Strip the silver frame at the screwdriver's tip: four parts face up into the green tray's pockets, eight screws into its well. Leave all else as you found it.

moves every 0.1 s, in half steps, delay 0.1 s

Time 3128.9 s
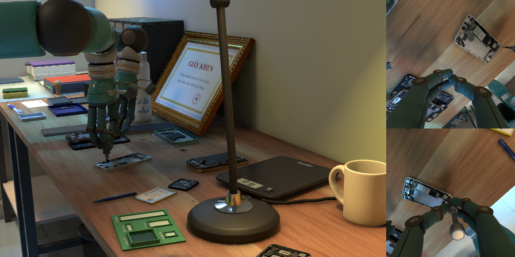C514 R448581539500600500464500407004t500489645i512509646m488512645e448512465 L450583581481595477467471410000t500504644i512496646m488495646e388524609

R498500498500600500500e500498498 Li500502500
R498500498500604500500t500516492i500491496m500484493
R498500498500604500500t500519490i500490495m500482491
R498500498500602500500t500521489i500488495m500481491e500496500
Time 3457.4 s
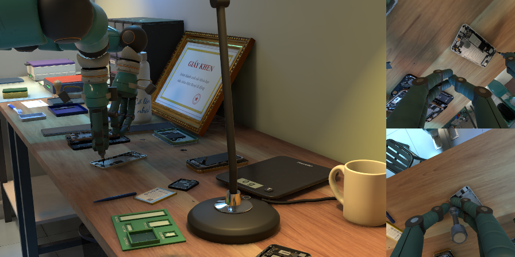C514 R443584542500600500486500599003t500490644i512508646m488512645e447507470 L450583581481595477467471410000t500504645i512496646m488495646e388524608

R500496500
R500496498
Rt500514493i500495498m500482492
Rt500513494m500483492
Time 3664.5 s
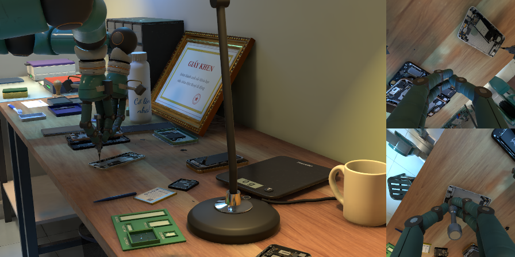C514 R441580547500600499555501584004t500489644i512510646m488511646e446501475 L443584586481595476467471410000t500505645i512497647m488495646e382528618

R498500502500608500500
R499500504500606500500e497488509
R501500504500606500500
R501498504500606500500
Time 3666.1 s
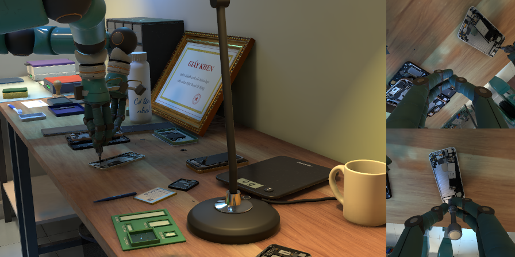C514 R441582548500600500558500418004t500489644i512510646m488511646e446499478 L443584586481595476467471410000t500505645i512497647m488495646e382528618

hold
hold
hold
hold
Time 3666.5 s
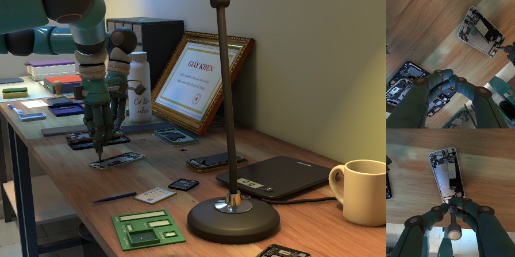C514 R441583548500600500558500418004t500490644i512510646m488511646e446499478 L443584586481595476467471410000t500505645i512497647m488495646e382528618

hold
hold
hold
hold
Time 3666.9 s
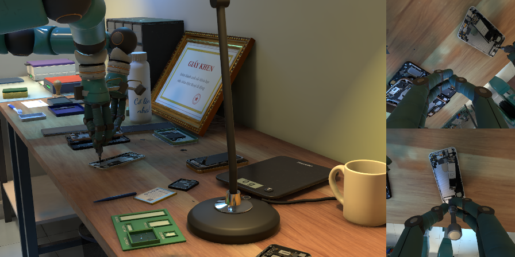C514 R441583548500600500558500418004t500490644i512510646m488511646e446499478 L443584586481595476467471410000t500505645i512497647m488495646e382528618

hold
hold
hold
R500500500
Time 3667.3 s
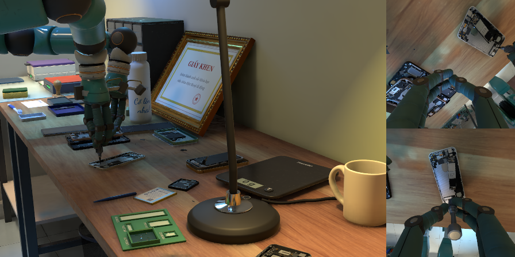C514 R441583548500600500558500418004t500490644i512510646m488511646e446499478 L443584585481595476467471410000t500505645i512497647m488495646e382528618

R500496500t500520490i500484493m500482492
R500496498
hold
hold
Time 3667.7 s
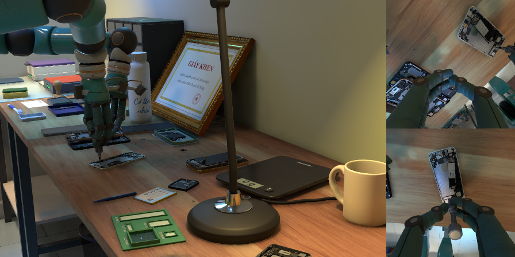C514 R441582548500600500558500419004t500489644i512510646m488511646e446499478 L443584586481595476467471410000t500505645i512497647m488495646e382528618

R500502500
R500504500
R500504500
R500504500
R500506500
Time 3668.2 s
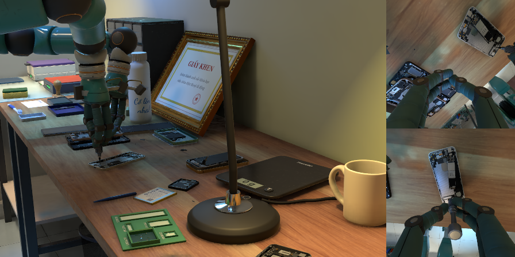C514 R441582548500600500558500419004t500489644i512510646m488511646e446499478 L443584586481595476467471410000t500505645i512497647m488495646e382528618

hold
hold
hold
hold
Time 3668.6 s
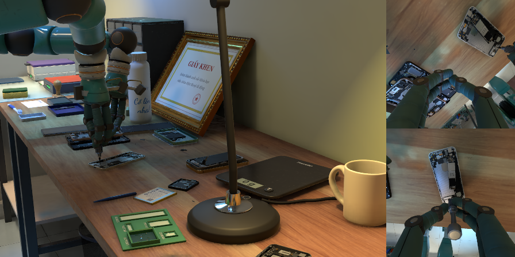C514 R441583548500600500558500419004t500489644i512510646m488511646e446499478 L443584586481595476467471410000t500505645i512497647m488495646e382528618

hold
hold
hold
hold
hold
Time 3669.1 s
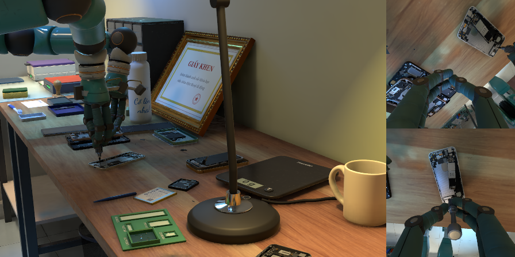C514 R441583548500600500558500419004t500489644i512510646m488511646e446499478 L443584586481595476467471410000t500505645i512497647m488495646e382528618

hold
hold
R500500500
R500496500
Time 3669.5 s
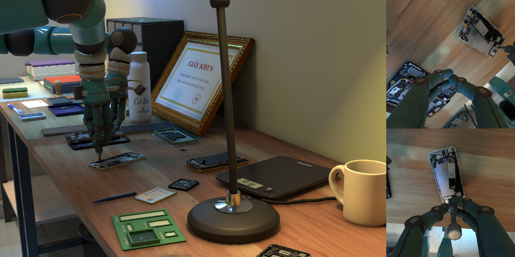C514 R441583548500600500558500419004t500489644i512510646m488511646e446499478 L443584585481595476467471410000t500505645i512497647m488495646e382528618

R500496500
hold
R500500500
hold
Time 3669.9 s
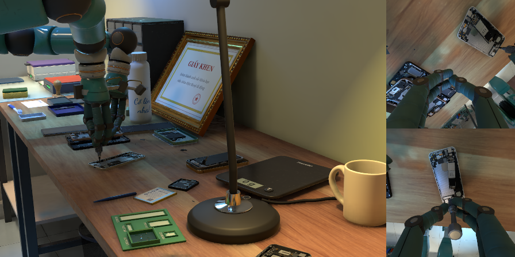C514 R441582548500600500558500419004t500489644i512510646m488511646e446499478 L443584586481595476467471410000t500505645i512497647m488495646e382528618

R502504500
R500504500
R500504500
R500504500
hold
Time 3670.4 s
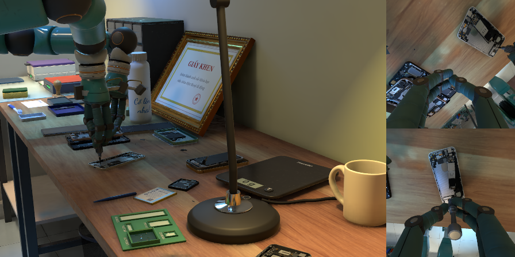C514 R441582548500600500558500419004t500489644i512510646m488511646e446499478 L443584586481595476467471410000t500505645i512497647m488495646e382528618

hold
hold
Rt500519490m500481491
hold
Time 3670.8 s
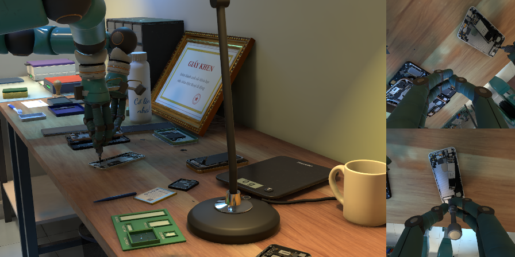C514 R441582548500600500558500419004t500489644i512510646m488511646e446499478 L443584586481595476467471410000t500505645i512497647m488495646e382528618

hold
hold
hold
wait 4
R500500500e498492502
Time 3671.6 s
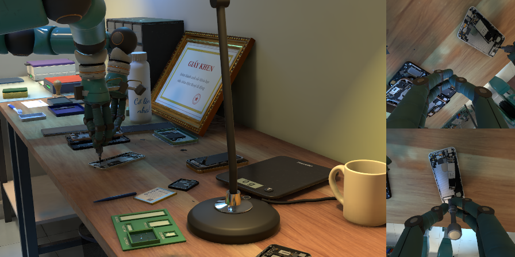C514 R441582548500600500558500419004t500489644i512510646m488511646e446499478 L443584586481595476467471410000t500505645i512497647m488495646e382528618

R500496500
hold
hold
hold
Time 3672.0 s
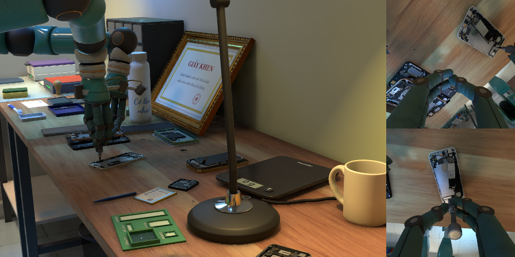C514 R441582548500600500558500419004t500489644i512510646m488511646e446498478 L443584586481595476467471410000t500505645i512497647m488495646e382528618

R500502500
R500504500
R500504500
R500504500
hold
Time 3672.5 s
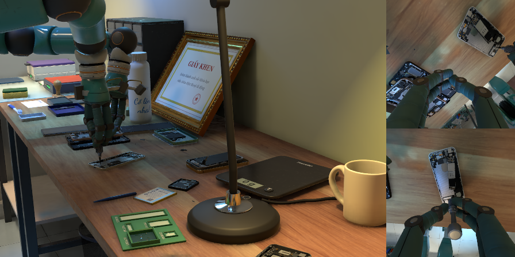C514 R441582548500600500558500419004t500489644i512510646m488511646e446499478 L443584586481595476467471410000t500505645i512497647m488495646e382528618

R500506500
hold
hold
R500504498
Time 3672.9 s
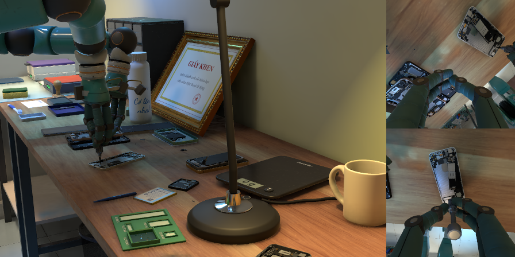C514 R441583548500600500558500419004t500489644i512510646m488511646e446499478 L443584586481595476467471410000t500505645i512497647m488495646e382528618

R500504498500496500500
R500504498498472500500
R498504498498442500500
R498504498500416500500
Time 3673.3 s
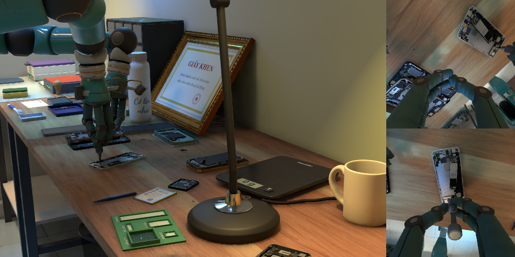C514 R441583548500600499573500432004t500489644i512510646m488511646e446499478 L443584586481595476467471410000t500505645i512497647m488495646e382528618

R497504496500402500500e501504496
R499504496498396500500
R499504496498396500500
R499504496500396502500e501506496
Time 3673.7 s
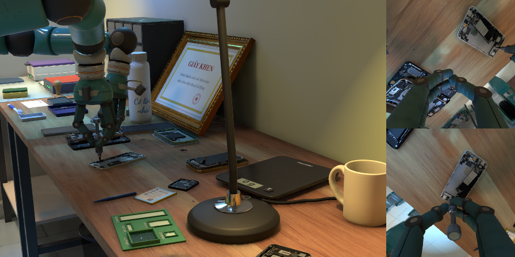C514 R441582548500600500600500498004t500489644i512510646m488511646e446501477 L443584586481595476467471410000t500505645i512497647m488495646e382528618

R499504496498396502500
R499504496498396500500
R500504498500402500500
R502504498500436500500
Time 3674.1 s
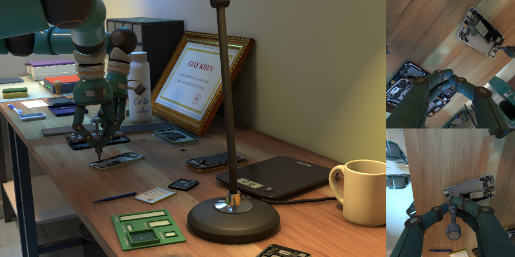C514 R440582547500600500575500566004t500489644i512510646m488511646e446502476 L443584586481595476467471410000t500505645i512497647m488495646e382528618

hold
hold
hold
hold
hold
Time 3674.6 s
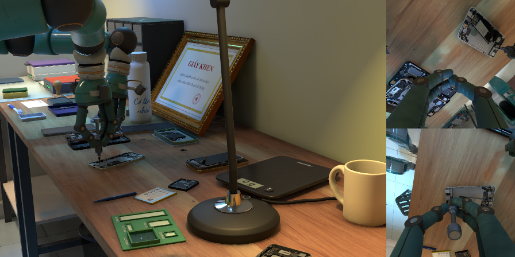C514 R441582547500600500567500574004t500489644i512510646m488511646e446502476 L443584586481595476467471410000t500505645i512497647m488495646e382528618

hold
hold
hold
hold
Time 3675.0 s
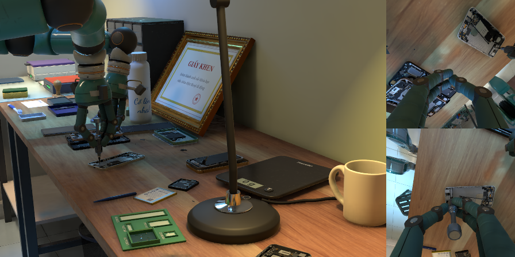C514 R441582547500600500567500574004t500489644i512510646m488511646e446502476 L443584586481595476467471410000t500505645i512497647m488495646e382528618

hold
hold
hold
R500504498500470500500e500500500
R502504498498438500500
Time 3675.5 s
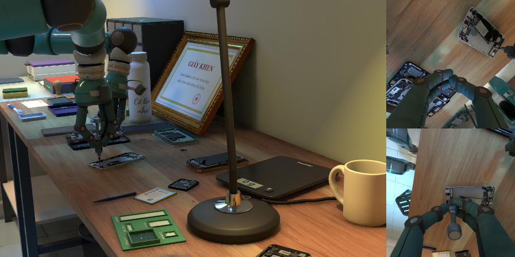C514 R441582547500600500561500579004t500489644i512510646m488511646e446502476 L443584586481595476467471410000t500505645i512497647m488495646e382528618

R504504497498414500500
R504504497498402500500e501506496
R504504497500396500500
R502504498500394502500e500500500
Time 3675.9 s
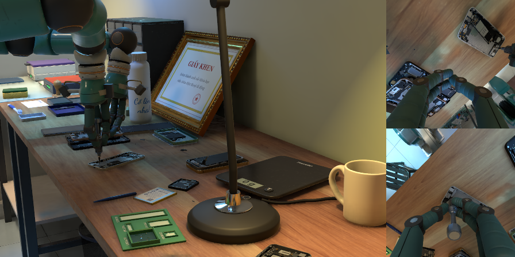C514 R441582547500600500498500600004t500489644i512510646m488511646e447504475 L443584586481595476467471410000t500505645i512497647m488495646e382528618

R502504498498394500500
R504504499498394500500
R504504501498394500500
R502504500500402500500e500506502
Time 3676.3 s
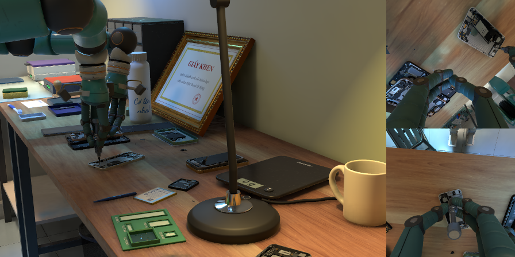C514 R442582547500600500429500570004t500489644i512510646m488511646e447505475 L443584586481595476467471410000t500505645i512497647m488495646e382528618

R500504500500438500500
R502504498498476500500
hold
hold
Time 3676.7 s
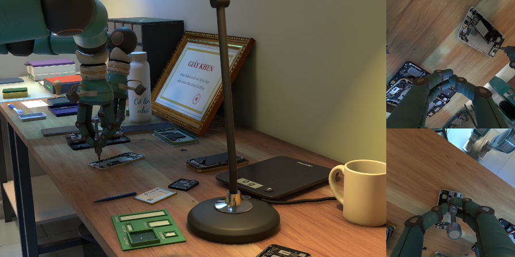C514 R442582547500600500412500548004t500489644i512510646m488511646e447505475 L443584586481595476467471410000t500505645i512497647m488495646e382528618

R500504498500500500500
hold
hold
hold
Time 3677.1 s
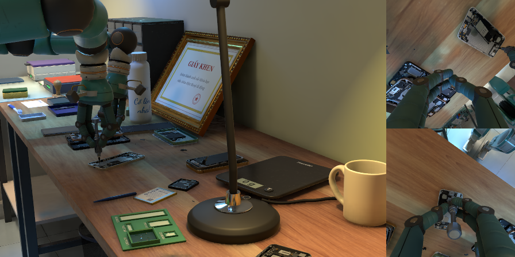C514 R442582547500600500412500548004t500489644i512510646m488511646e447505475 L443584586481595476467471410000t500505645i512497647m488495646e382528618

hold
hold
hold
hold
hold
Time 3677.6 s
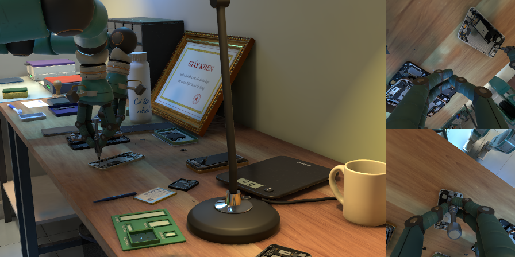C514 R442582547500600500412500548004t500489644i512510646m488511646e447505475 L443584586481595476467471410000t500505645i512497647m488495646e382528618

hold
R502504500500470500500
R502504502500438500500
R502504502498416500500
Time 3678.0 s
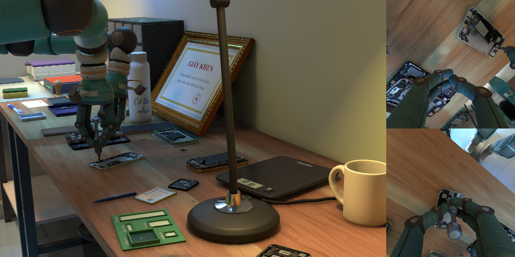C514 R442582547500600500406500535004t500489644i512510646m488511646e447505475 L443584586481595476467471410000t500505645i512497647m488495646e382528618

R500504502498404500500e500502502
R500504502500398500500
R500504502500396500500
R500504502500396500500e500506502
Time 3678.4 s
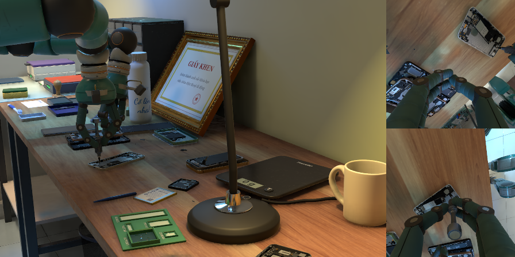C514 R442582548500600500409500458004t500489644i512510646m488511646e447506475 L443584586481595476467471410000t500505645i512497647m488495646e382528618

R498506502498396500500
R498504500498396498500e500502502
R498504500500402500500
R500504500500438500500
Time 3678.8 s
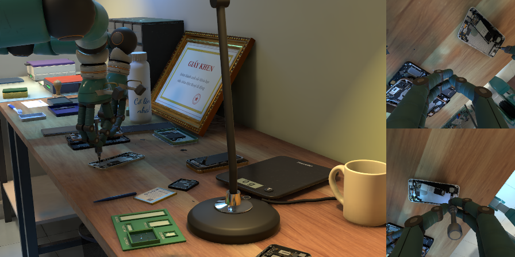C514 R442582548500600500461500408004t500489644i512510646m488511646e447507476 L443584586481595476467471410000t500505645i512497647m488495646e382528618

R500504500500476500500
hold
R500504500500498500500
hold
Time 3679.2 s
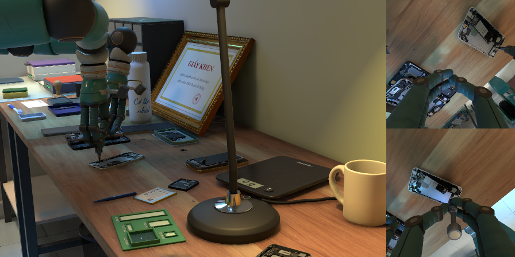C514 R442582548500600500471500404004t500489644i512510646m488511646e447507476 L443584586481595476467471410000t500505645i512497647m488495646e382528618

hold
hold
hold
hold
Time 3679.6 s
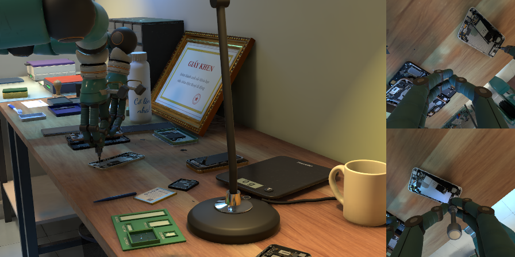C514 R442582548500600500471500404004t500489644i512510646m488511646e447507476 L443584586481595476467471410000t500505645i512497647m488495646e382528618

hold
R500500500
R500494500
R500492500
